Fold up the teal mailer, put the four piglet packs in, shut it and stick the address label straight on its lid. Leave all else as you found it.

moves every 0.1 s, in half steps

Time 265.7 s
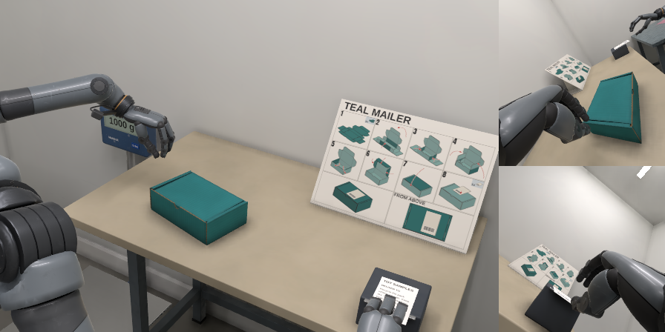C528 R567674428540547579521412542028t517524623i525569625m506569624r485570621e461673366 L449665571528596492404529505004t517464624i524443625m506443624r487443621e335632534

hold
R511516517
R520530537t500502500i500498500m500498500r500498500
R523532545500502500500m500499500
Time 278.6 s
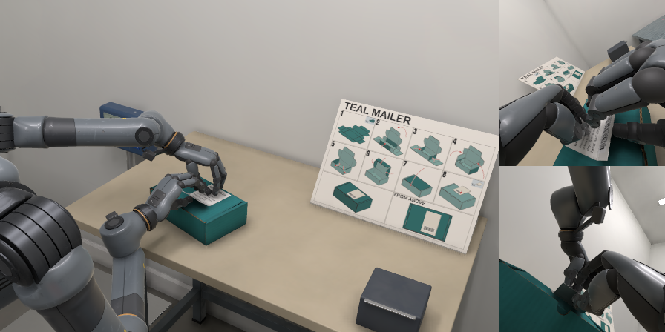C528 R472674535562542566529409531018t516529623i525563624m506564625r486564621e455684408 L485678546531595493405531506002t517462622i524443625m506443624r487443621e362638531

Lt499528504
R497502499500498500500
R493502492500496500500
R490502484498492501500
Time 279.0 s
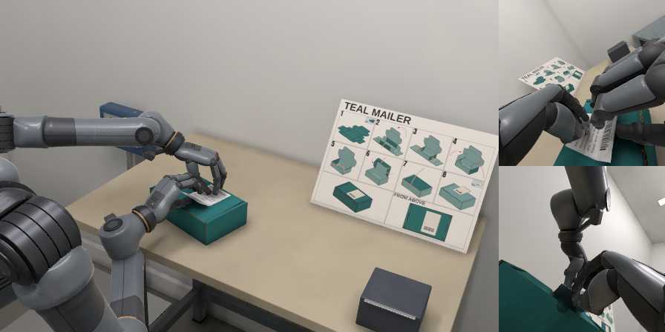C528 R471674533561542567528409531018t517530623i525563624m506564625r486564621e456684406 L485678546531595493405531506002t517462623i524443625m506443624r487443621e362638531

R488502479499488503500
R484502467495480504500
R479500454491472505500t500498500i500503500m500502500r500502500 Lt499528503
R499488443486474509500t500492500i501508500m500508500r499508500 L483512493
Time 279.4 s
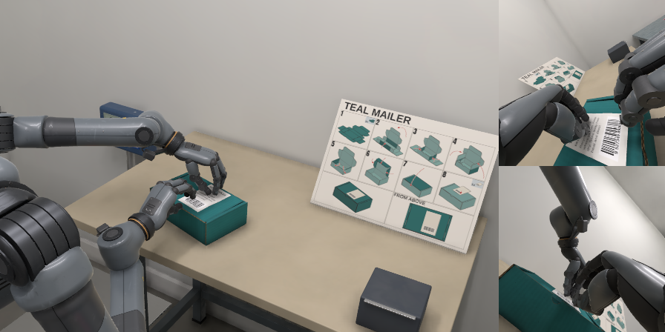C528 R467674524548547574525412540020t517529623i525565624m506565625r486565621e459682395 L485677546530595493405531505003t517463623i524443625m506443624r487443621e362638531

R531472440479484512500t500487500i501513500m500513500r499510500e525478423 L472480482t499528503
R550462439475492513500t500484500i502516500m500516500r499512500e531470433 L457474464
R554458436475494513500t500486500i501514500m500514500r499513500e544460439 L443484442t500503500
R553458434475494513500r499511500e560444442 L451510447t501482498
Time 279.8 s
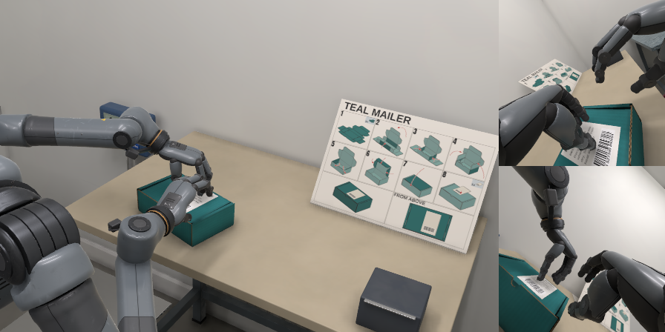C528 R476667512538563568529422555052t517513623i527581624m506581625r485579621e467676379 L477674539529595493405529505028t516487626i524443625m506443624r487443621e351638533

R553460434475494513500e571428443 L476532475t501478498
R557462435473496514500e573410442 L497540492t500483498
R558466437473496514500e566394440 L502536499t500491498
R544472450478496510500e546406451 L500532500t500496499
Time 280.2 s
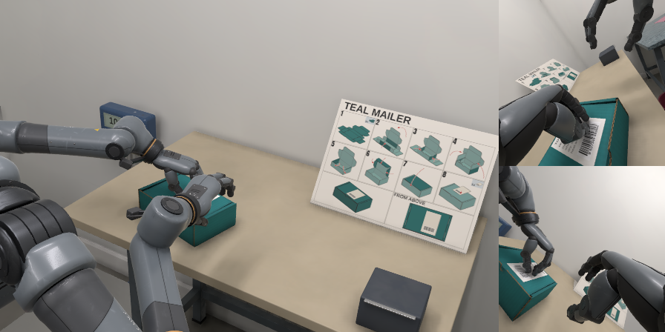C528 R488658495526579555533439572060t517509623i527585624m506585625r484585621e482656366 L473679535530595493405530505001t517460622i524443625m506443624r487443621e348641532

R528482466486498507500e529430468
R522490479489498506500e523438477 Lt499504502
R526490482491498505500e536390476 Lt499506502
R525490480491500505500e540346481 Lt499507502
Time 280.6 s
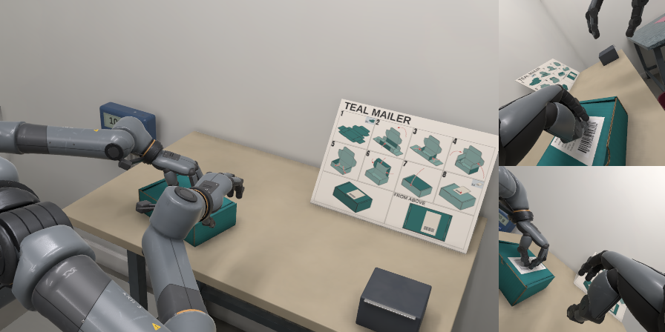C528 R493655489522584549534446577060t517509623i527585624m506585625r484585621e489637359 L473679535530595493405530505000t517459622i524443625m506443624r487443621e347641532

R521492482489500506500e524358485 Lt499508503
R513494489493498505500e507420495 Lt499509503
R506498500496498501500 Lt499509503
Lt499511503
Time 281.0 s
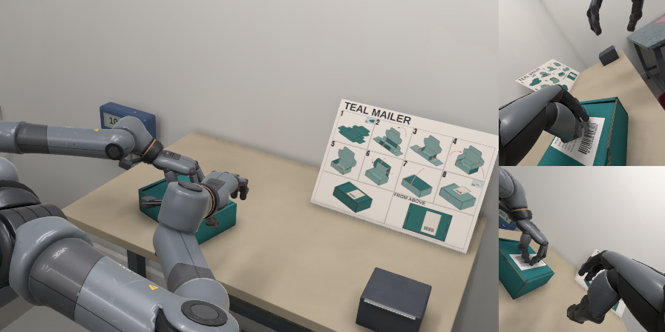C528 R494654487520587546534450580060t517509623i527585624m506585625r484585621e492617357 L473679535530595493405530506000t517459623i524443625m506443624r487443621e348641532

L503526501
Lt499512503
hold
R504504505 Lt499513503
R506506506
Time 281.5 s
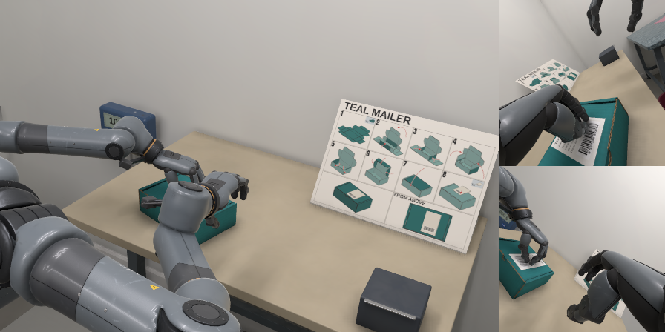C528 R494654487520586546534450579060t517509623i527585624m506585625r484585621e492617357 L474678535530595493405530506001t517460623i524443625m506443624r487443621e348641532

Lt499514502
Lt498515502
Lt498515503
Lt498515503
L498524501t498515503
L489502498t498516503
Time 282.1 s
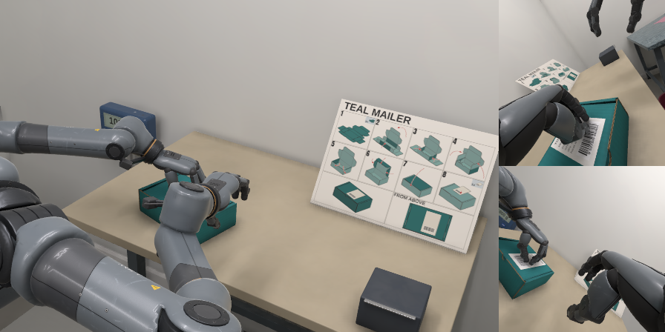C528 R495654487520587546534450579060t517509623i527585624m506585625r484585621e492618357 L474679535530595493405530506002t517461622i524443625m506443624r487443621e348641532

L475480494
L468486494t499514503
L470508494t500500501
L481526494t501490499
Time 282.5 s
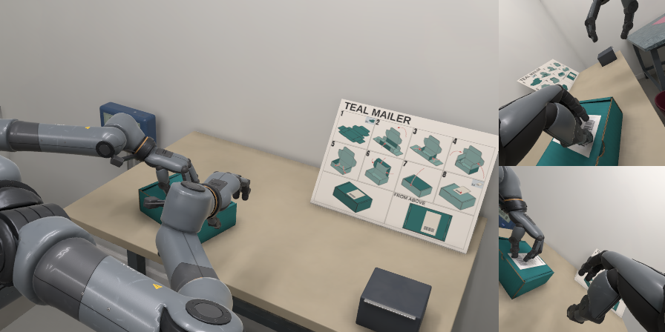C528 R495654488520587546534450580060t517509623i527585624m506585625r484585621e492618357 L468677534529595493405530505015t515475626i524443625m506443624r487443621e342641532

L492532496t502489498
L501534497t503491498
L504528501t502495498
R505504502 L504522501t501500500
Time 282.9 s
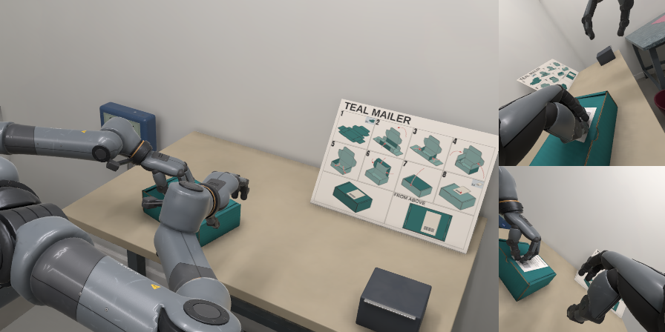C528 R494654488520587546534450580060t517509623i527585624m506585625r484585621e492618358 L467679534529595493405530506000t517458622i524443625m506443624r487443621e341642531

R504502501 Lt500504501
L502516499t500507502
Lt499509503
L502514499t499510503
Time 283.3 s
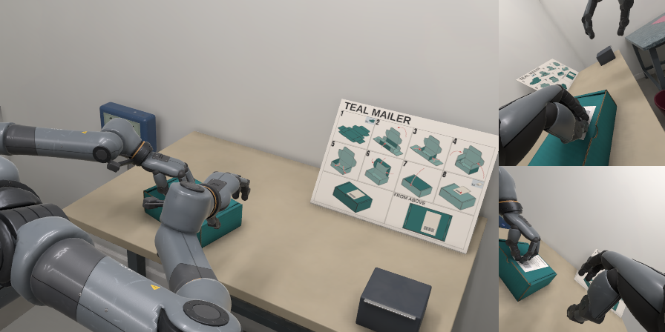C528 R495654487520587546534450580060t517509623i527585624m506585625r484585621e492618357 L467680534530595493405530506000t518457621i524443625m506443624r487443621e341642531

R501502504 L500500500t499511504
L500480500t499515504i500497499m500497500r500497500
L497452503t499522503i501492499m500492500r499491500
L489432506499498498500t500518500i501486500m500487500r499492499
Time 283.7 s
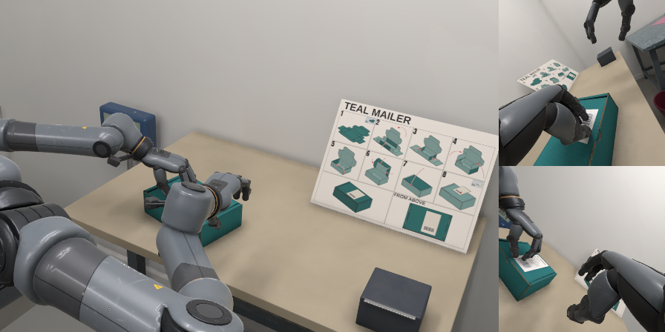C528 R495655488520587546534450580060t517509623i527585624m506585625r484585621e492618357 L467675534529596493405529505014t517471625i525440624m506440624r486440621e341640532

L463440515501490496500t500513499i502483501m500484501r499489500
L432460529504480494500t500512499i502482501m500483501r499487500
L415474537505478492500t500511499i501485500m500485500r498482500
L412478538503478490500r499487500
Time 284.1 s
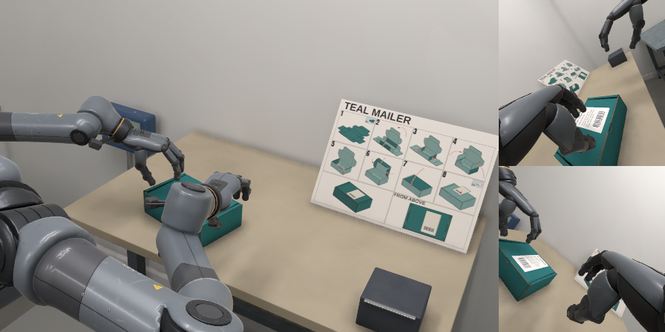C528 R495655488520587546534450580060t517509623i527585624m506585625r484585621e492618357 L454664539534594499406534495052t517488624i527419625m506420625r485423621e326636531

L411480536503476490500t500504500r499492500e405480473
L413480536504476492500
L413480536504476492500
L414480537505476490500
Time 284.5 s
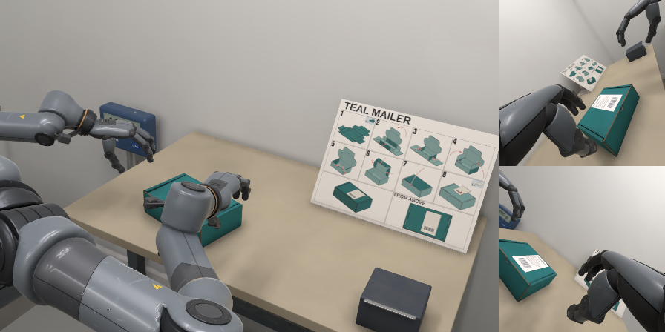C528 R495655488520587546534450580060t517509623i527585624m506585625r484585621e492618357 L435660548540591508411541479060t517492624i527415625m506415624r484415621e306632524

L412482538505476490500
L412482538504476492500
L414480537504476492500
L419480534504478492500
